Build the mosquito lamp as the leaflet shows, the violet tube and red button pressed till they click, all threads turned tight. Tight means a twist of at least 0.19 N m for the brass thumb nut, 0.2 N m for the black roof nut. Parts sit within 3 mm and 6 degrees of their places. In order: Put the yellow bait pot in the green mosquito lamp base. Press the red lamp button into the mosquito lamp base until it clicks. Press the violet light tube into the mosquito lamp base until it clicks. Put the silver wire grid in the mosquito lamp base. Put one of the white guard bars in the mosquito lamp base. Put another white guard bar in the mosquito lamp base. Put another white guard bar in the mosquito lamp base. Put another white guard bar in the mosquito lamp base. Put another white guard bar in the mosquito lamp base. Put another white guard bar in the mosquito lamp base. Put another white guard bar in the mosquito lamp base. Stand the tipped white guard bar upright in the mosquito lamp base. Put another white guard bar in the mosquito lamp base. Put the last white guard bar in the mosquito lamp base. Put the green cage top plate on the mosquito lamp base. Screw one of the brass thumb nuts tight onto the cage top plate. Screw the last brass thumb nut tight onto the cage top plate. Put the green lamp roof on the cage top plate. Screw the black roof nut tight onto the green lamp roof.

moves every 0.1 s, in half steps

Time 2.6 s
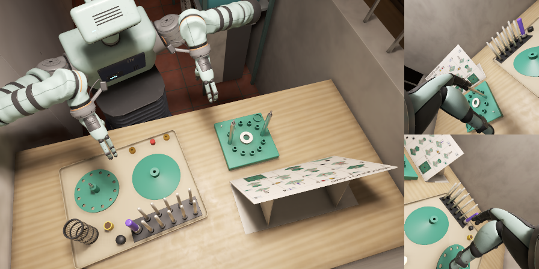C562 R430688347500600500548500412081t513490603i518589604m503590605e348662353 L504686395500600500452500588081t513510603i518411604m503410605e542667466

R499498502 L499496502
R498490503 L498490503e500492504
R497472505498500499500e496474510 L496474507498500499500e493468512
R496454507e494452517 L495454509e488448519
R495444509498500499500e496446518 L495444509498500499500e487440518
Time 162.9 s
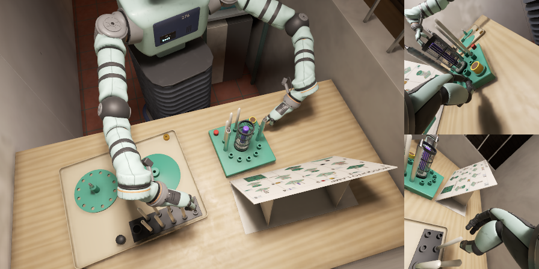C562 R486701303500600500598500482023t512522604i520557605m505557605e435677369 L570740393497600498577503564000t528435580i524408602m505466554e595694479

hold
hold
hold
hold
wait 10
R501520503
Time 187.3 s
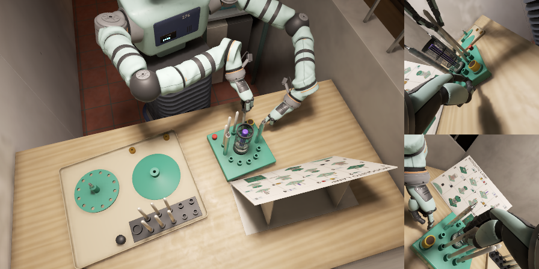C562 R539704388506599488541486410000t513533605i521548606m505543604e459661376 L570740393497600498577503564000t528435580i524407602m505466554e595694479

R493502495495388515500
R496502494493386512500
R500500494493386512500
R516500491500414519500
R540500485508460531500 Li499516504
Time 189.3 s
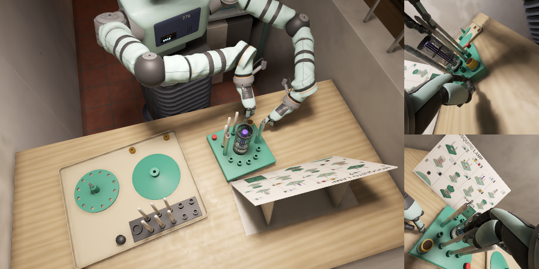C562 R540705384500600500517500401000t513533605i521548606m505543605e466648383 L571742393500600500577500564000t528435579i524408602m505466554e595694479

hold
hold
R495498502
hold
hold
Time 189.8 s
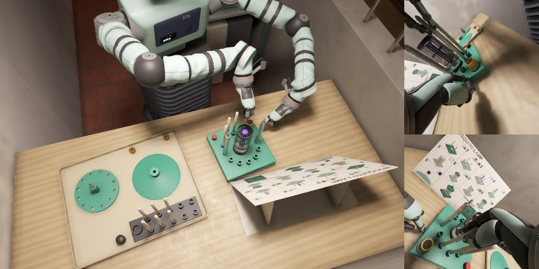C562 R540705384500600500517500401000t513533605i521548606m505543605e465648383 L571742393500600500577500564000t528435579i524407602m505466554e595694479

hold
R497502501t501506498i498494498m500499499
R497504501t501509497i498493498m500497499
R496502501t501510497
Rt501506498i498494498m500499499
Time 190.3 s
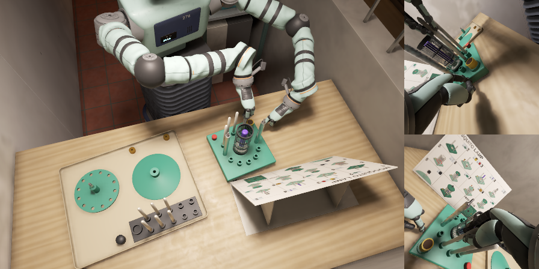C562 R540706384500600500517500401000t513534604i521547606m505542605e465649383 L571742393500600500577500564000t528435579i524407602m505466554e595694479

Rm500499499
hold
hold
hold
R499498504
hold
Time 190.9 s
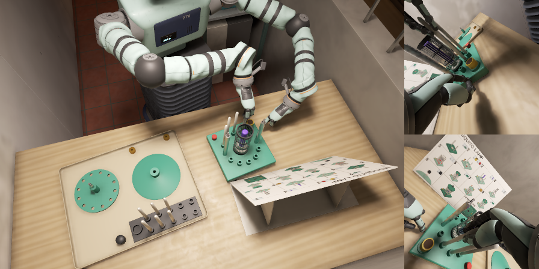C562 R540707384500600500517500401000t513534604i521547606m505542604e466649383 L571742393500600500577500564000t528435579i524407602m505466554e595694479

R497496501
hold
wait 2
R497500501
R497504501
R497506501
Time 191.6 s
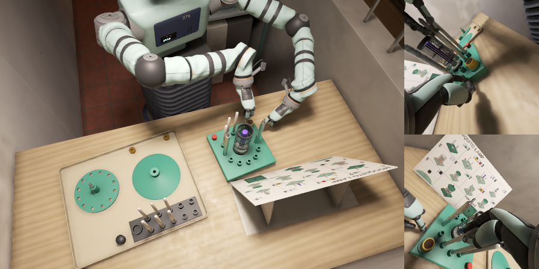C562 R540707384500600500517500401000t513534604i521547606m505542604e466649383 L571742393500600500577500564000t528435579i524407602m505466554e595694479

R497504501
hold
hold
hold
R496498501501502498500t501505498i499496498m500501500 L502494505
Rt500498499i499501499m501506501 L507492509
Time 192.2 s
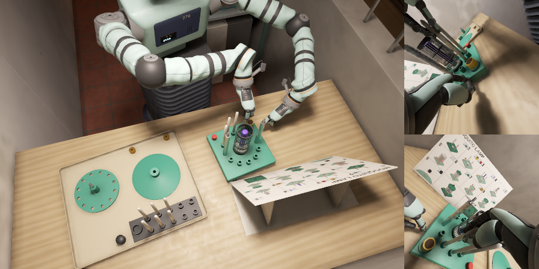C562 R540708384500600500516500401000t513534604i521548606m505542604e466650383 L571741394500600500577500564000t528435579i524407602m505466554e595694479

R497496501500502500500t500491500i500507499m501512501 L510488512
R497496501500504500500t500488500i500508499m500514501 L512484513
R497496501500504500500t500490501i499507500m500513501 L510482512
Rm500510501 L507480509
R497498501500502500500i498501500m500507501 L504482506
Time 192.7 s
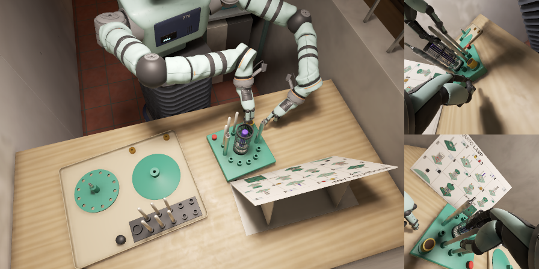C562 R540708384500600500514500401022t513523604i521558605m505557605e466649384 L574738396500600500577500564000t528435579i524407602m505466554e597692482

Ri499499500m501500500 L501486503
R496496501500498500500m500497500
Ri500499500
R497492501500496500500
R497484501500494500500
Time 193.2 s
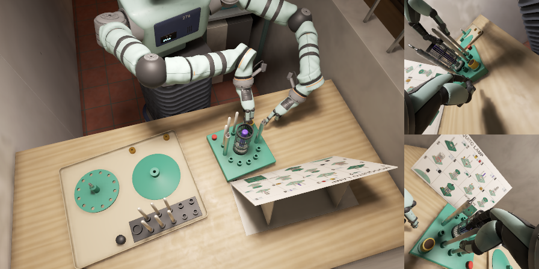C562 R540708384500600500515500401023t513521605i520557606m505557605e466649383 L575737397500600500577500564000t528435579i524407602m505466554e597691482

R497470501
R496454501
R491432495500498500500
R483420488500494500500
R465438468500486500500e452492474
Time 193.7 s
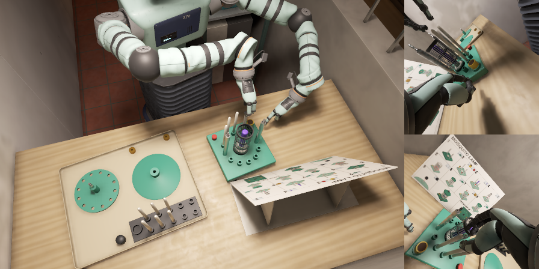C562 R538694382500600500519500402023t513521605i520557606m505557605e462642384 L575737397500600500577500564000t528435579i524407602m505466554e597691482

R449466447500478500500
R436490430500474500500
R430504424500470500500
R427512425500468500500
R428512427500470500500
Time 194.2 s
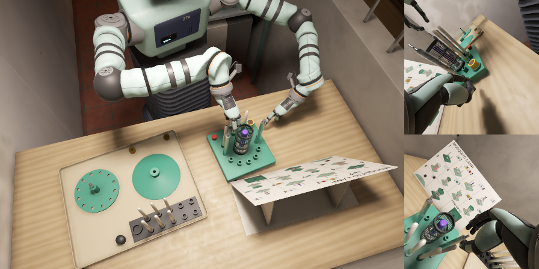C562 R522691364500600500544500410023t513521605i520557606m505557605e437650371 L575737397500600500577500564000t528435579i524407602m505466554e597691482

R429510425500470500500
R429510425500470500500
R429512425500468500500
R430512424500468500500
R430510424500468500500
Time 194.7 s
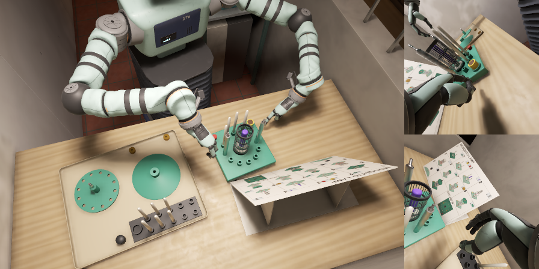C562 R503695342501600501568500427023t513521605i520557606m505557605e413661368 L575737397500600500577500564000t528435579i524407602m505466554e597691482

R429510425500468500500
R429512425499470502500
R431512426497470501500
R432510429498470499500
R435510432500470500500
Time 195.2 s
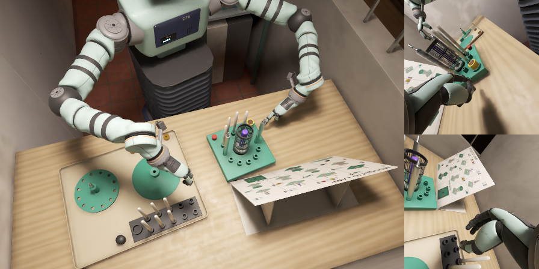C562 R485698323500600501585500447023t513521605i520557606m505557605e402668370 L575737397500600500577500564000t528435579i524407602m505466554e597691482

R446510442500474500500
R457508455497480501500
R469508469497486501500
R481508482497492501500
R489504494
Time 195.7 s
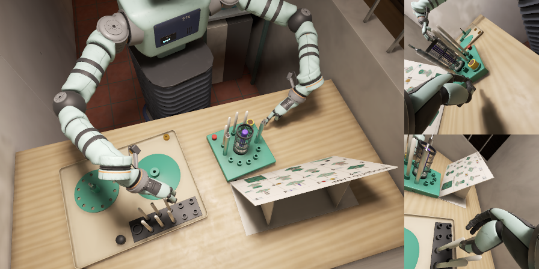C562 R473702309500600501594500465023t513521605i520557606m505557605e403672370 L575737397500600500577500564000t528435579i524407602m505466554e597691482

R497500501500498500500
hold
hold
R499496502
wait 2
L501498504
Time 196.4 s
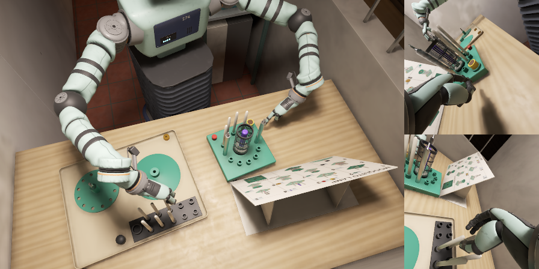C562 R473702309500600501594500465023t513521605i520557606m505557605e404672370 L575737397500600500577500564000t528435579i524407602m505466554e597691482

hold
L499496502
hold
hold
R501514503
R504530501497500501500
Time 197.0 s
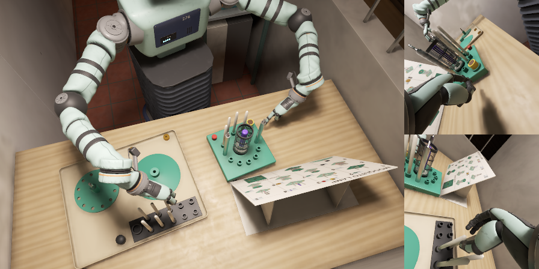C562 R473705309500600501594500465023t513521605i520557606m505557605e404673370 L575736397500600500577500564000t528435579i524407602m505466554e597691482

R502532501
R499526502
R499512504
hold
hold
hold
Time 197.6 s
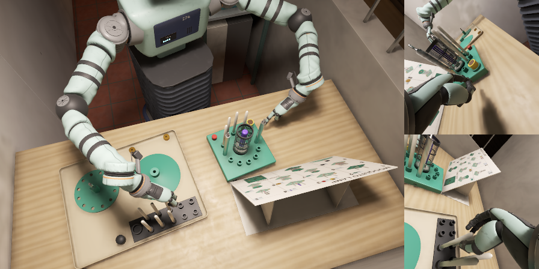C562 R473710309500600500594500465023t513521605i520557606m505557605e403676370 L575737397500600500577500564000t528435579i524407602m505466554e597691482

hold
hold
R501496503
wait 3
R499498504t500506500i500494500m500495500
hold
Rt500506500i500494500m500495500
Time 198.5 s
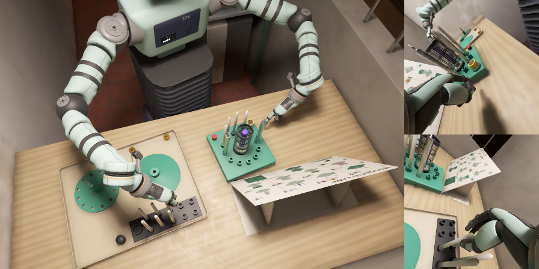C562 R473710309500600500594500465016t513525605i520553606m505554605e403676370 L575737397500600500577500564000t528435579i524407602m505466554e597691482

Rt500506500i500494500m500495500
Rt500505500i500494500m500495500
Rt500506500i500494500m500495500
Rt500506500i500493500m500495500
Rt500504499i500498499m500499499
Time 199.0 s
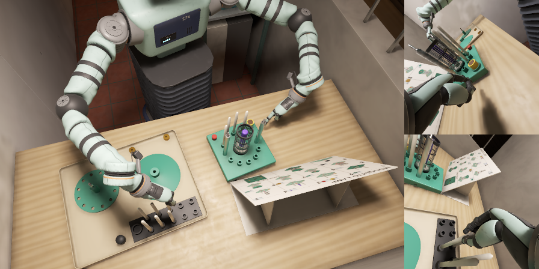C562 R473710309500600500594500465003t513531606i520545606m505548606e403676370 L575737397500600500577500564000t528435579i524407602m505466554e597691482

R499482502
R501458503t500503498
R513438511500498500500m500498499
R532432522500494500500
R557442538500490500500
